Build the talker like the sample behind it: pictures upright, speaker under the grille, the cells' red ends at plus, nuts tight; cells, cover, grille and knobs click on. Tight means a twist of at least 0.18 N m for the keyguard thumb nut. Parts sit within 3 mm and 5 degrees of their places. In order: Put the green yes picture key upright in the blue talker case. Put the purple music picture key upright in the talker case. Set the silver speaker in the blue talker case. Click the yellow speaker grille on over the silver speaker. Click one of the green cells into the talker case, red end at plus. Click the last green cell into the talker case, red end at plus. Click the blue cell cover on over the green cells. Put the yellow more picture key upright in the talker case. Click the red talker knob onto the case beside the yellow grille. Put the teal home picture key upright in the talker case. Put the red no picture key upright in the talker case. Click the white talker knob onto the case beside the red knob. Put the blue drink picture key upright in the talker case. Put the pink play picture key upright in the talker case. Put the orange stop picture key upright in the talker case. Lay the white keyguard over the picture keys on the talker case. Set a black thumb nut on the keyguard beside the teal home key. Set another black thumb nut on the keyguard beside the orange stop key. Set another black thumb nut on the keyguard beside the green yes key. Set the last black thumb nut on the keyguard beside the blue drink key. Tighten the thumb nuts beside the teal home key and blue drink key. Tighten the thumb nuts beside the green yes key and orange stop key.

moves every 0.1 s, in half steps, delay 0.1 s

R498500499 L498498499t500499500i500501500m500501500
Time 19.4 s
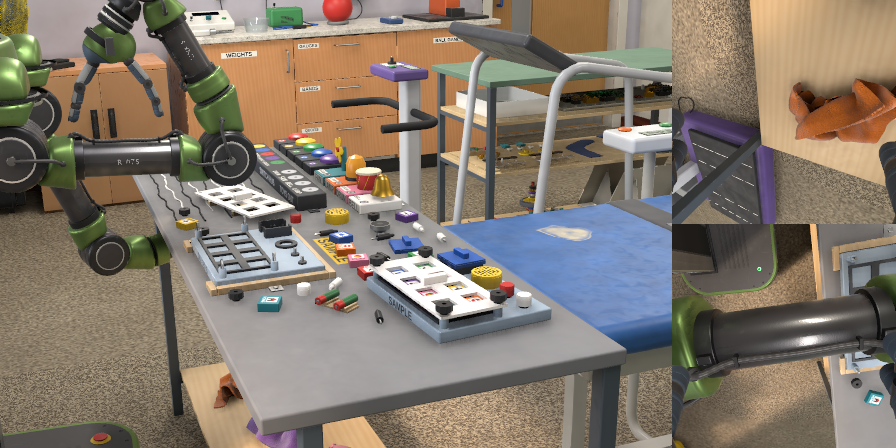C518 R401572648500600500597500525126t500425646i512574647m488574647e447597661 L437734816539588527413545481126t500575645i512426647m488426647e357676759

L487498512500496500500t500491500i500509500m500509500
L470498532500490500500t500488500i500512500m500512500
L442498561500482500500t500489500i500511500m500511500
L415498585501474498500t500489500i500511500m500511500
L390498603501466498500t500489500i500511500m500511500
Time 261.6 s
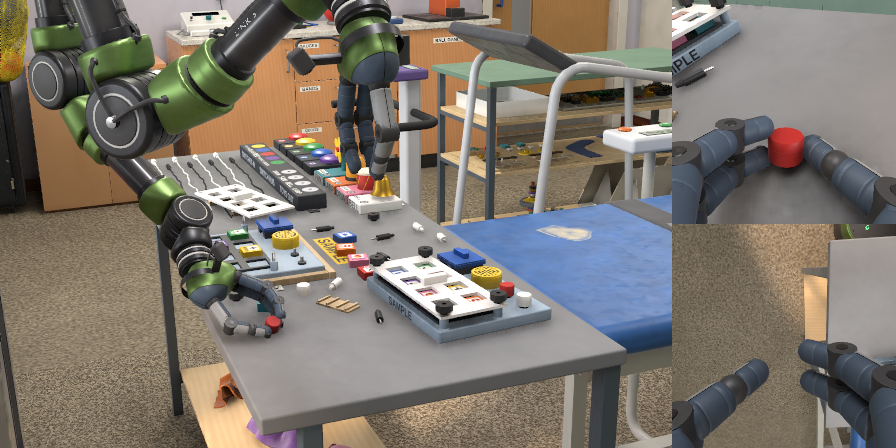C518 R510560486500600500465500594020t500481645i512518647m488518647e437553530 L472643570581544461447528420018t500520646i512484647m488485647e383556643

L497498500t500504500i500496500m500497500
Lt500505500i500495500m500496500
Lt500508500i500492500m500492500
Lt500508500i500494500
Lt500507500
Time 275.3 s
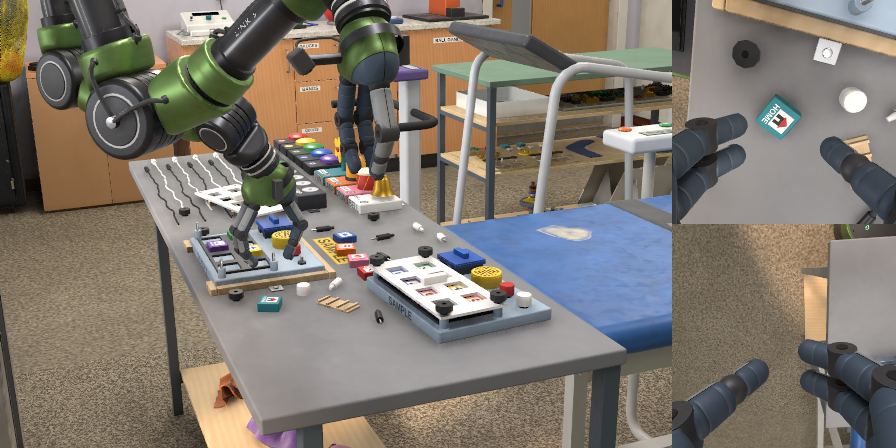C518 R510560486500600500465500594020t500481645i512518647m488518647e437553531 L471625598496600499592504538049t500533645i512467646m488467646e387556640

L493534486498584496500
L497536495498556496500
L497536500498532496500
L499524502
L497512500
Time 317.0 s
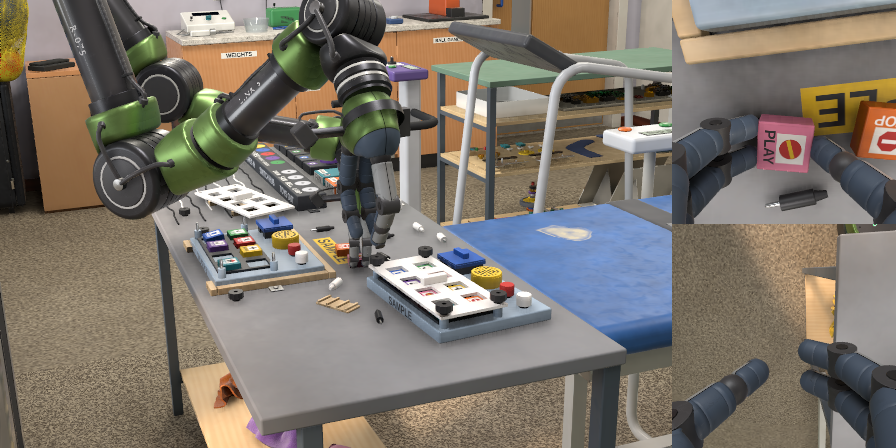C518 R510579486500600500465500594020t500481645i512518647m488518647e437572530 L507643644500600498489502599032t500525645i512476646m488476646e427562639

hold
L499494502
L499486502500502500500
L496464502500504500500
L489442501500512500500
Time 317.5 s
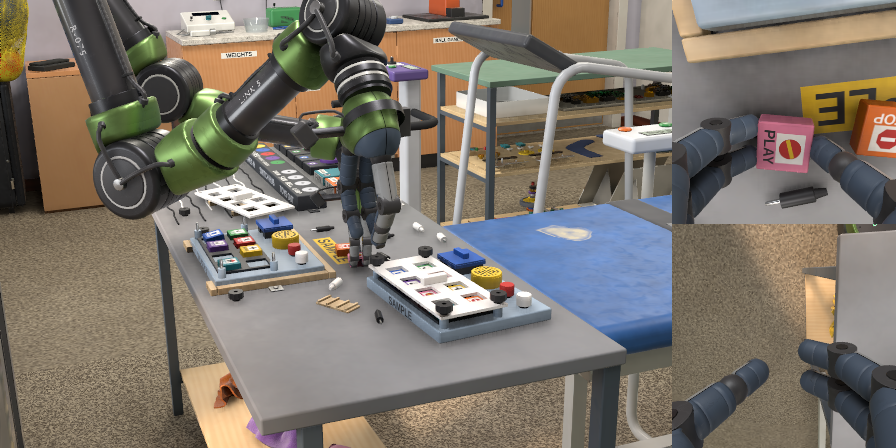C518 R510579486500600500465500594020t500481645i512518647m488518647e437572530 L508642644500600498489502599032t500525645i512476647m488476647e427562639

L463422497500532500500
L430416495500554500500
L387436492500574500500
L359464492500588500500
L341488492500596500500
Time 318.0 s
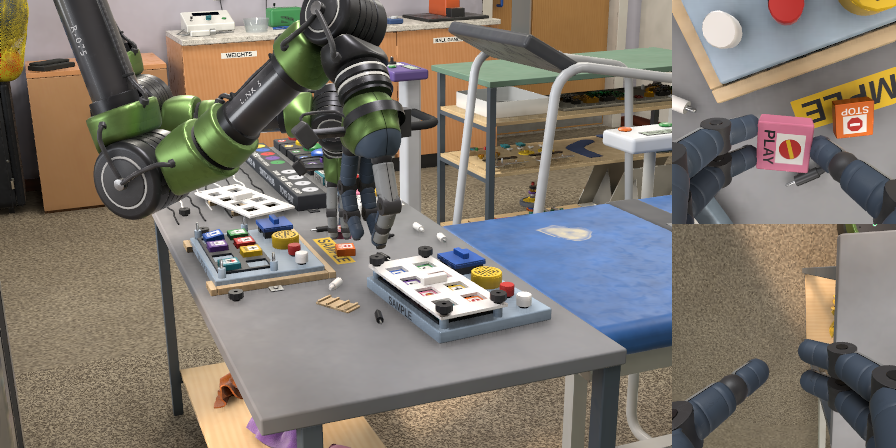C518 R510579486500600500465500594020t500481645i512518647m488518647e437572530 L498627643500600498517502598032t500525645i512476647m488476647e409571641

L336496490500602500500
L338500489500600500500
L340500489500596500500
L356506489500582500500
L377514492500566500500
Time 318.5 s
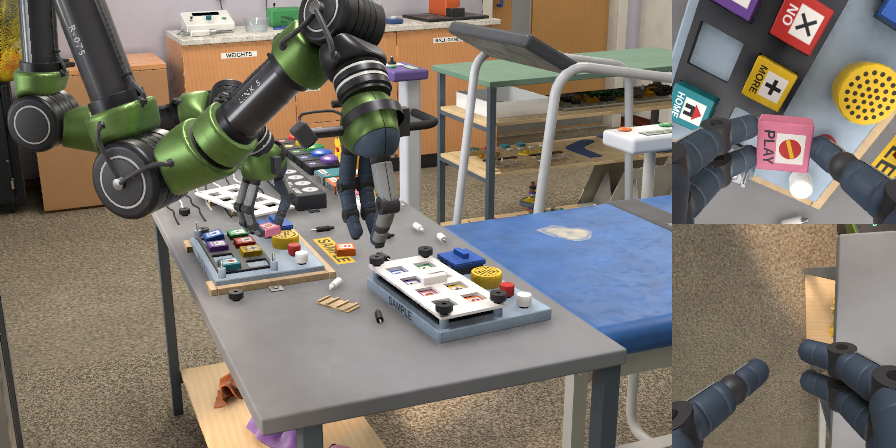C518 R509579486500600500465500594020t500481645i512518647m488518647e438572530 L463626642498600499580502560032t500525645i512476647m488476647e365575648

L417528495500544500500
L454536498498524499500
L482530500
hold
L497504500
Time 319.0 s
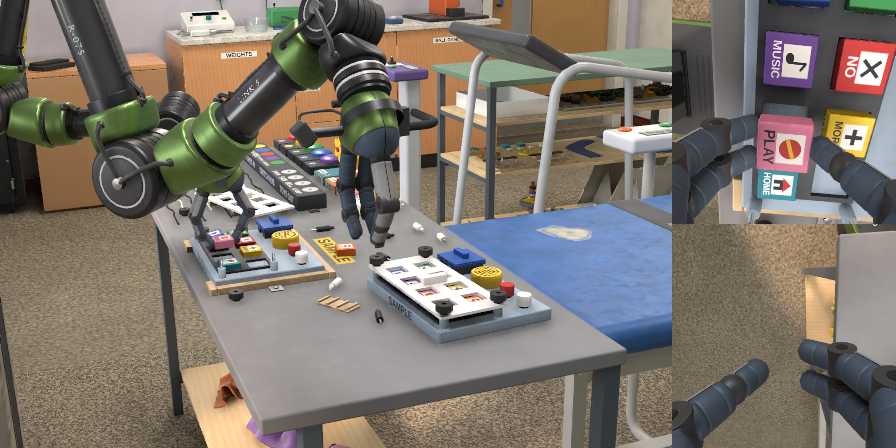C518 R509579486500600500465500594020t500481645i512518647m488518647e438572530 L445631641498600499595502531032t500525645i512476647m488476647e345569652

L497500500500500500500
hold
hold
L498502499
L498508499
L500512500500502500500
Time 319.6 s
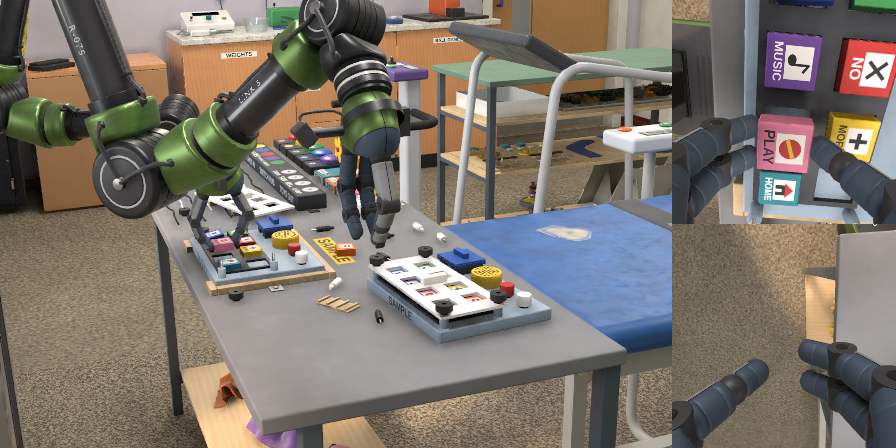C518 R510579486500600500465500594020t500481645i512518647m488518647e438572530 L445632641498600499595502531032t500525645i512476647m488476647e345569652

L499514502i500507498
L497512500
L497512500
L497510500
L497510500
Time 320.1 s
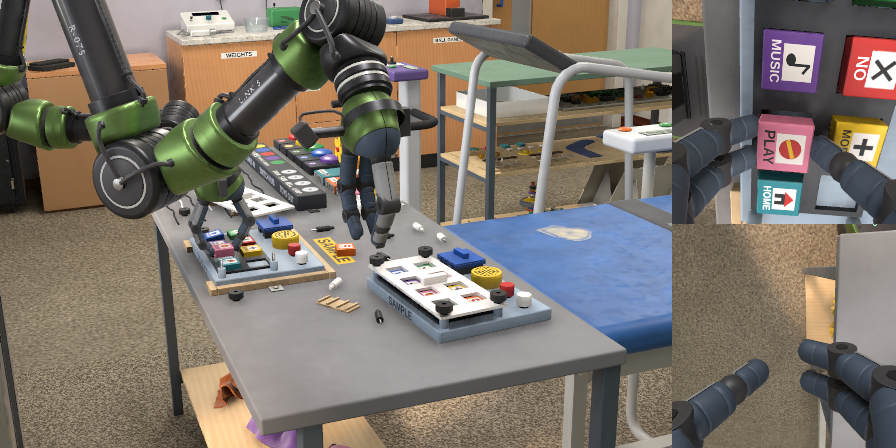C518 R510579486500600500465500594020t500481645i512518647m488518647e438572530 L445635641498600499595502530032t500525645i512476646m488476647e345569652

L497508500
hold
hold
L497502500
hold
hold
